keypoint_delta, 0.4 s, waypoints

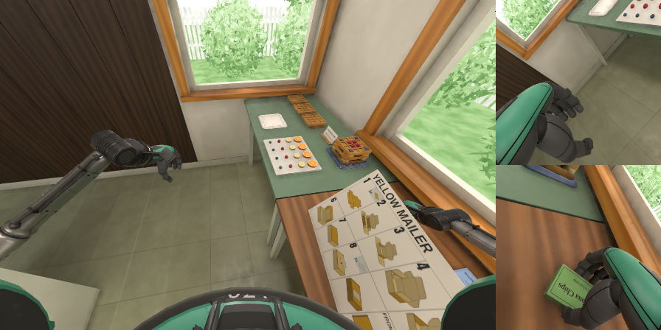R 597 634 299, 1 100 -2, 51 1 86, 51, tips 15 13 124, 21 79 125, 4 79 125, -13 79 121, -28 90 109. L -251 424 366, 1 100 0, -13 0 -99, 42, tips 15 -18 124, 21 -75 125, 4 -75 126, -12 -75 121, -28 -78 110. Base. Head 0 45. Camera 1433, 0 73 69, 100 0 0

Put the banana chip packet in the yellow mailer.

R502443491507500513492499488t500512499i500493499m500497499r500498500l500500500 L500500500499500495501500504t500500500m500500500r500499500l500500500 B500500500
